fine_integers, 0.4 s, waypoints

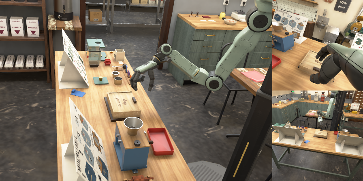R 471 369 145, -25 28 -93, 56 82 9, 67, tips 19 13 149, 30 99 150, 8 99 149, -13 48 79. Base. Camera -303 1425 883, 53 -68 -50, -75 -66 11
47069,36895,14488,-8001,-26805,-2802,6708,1915,1317,14863,3043,9927,14964,799,9943,14949,-1337,4827,7926,0,0,0

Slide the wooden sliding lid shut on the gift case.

44599,34906,17072,-6993,-23801,-3701,9976,1913,-546,14869,3046,11627,14971,802,11745,14956,-1338,4822,7930,4,0,3
